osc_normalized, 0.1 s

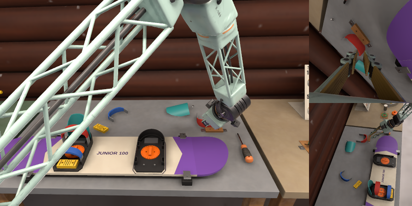R 791 -577 95, 72 6 -69, -50 73 -46, 21. Camera -93 -367 717, 86 5 -51, 4 -100 -3

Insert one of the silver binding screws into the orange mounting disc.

[0.064, -0.106, -0.018, 0.087, -0.063, -0.163, 0.76]
